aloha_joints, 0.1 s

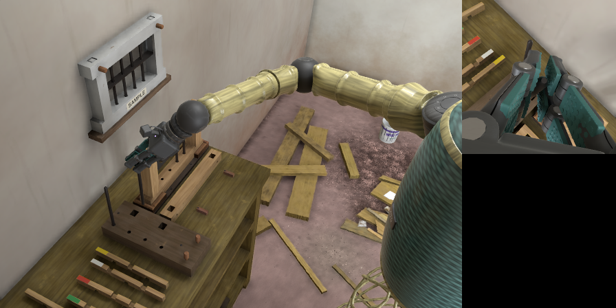R joints 66 46 114 109 44 67 47, 868 -153 298, 69 18 -70, 25 -97 0, 9. Torso joints 784. Base. Camera 489 704 1214, 9 -72 -69, -98 -17 4
[1.144, 0.809, 1.982, 1.894, 0.771, 1.171, 0.814, 0.08, 0.784, 0.000, 0.000, 0.000]

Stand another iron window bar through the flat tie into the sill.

[1.142, 0.889, 2.008, 1.968, 0.764, 1.230, 0.891, 0.00, 0.783, 0.000, 0.000, 0.000]
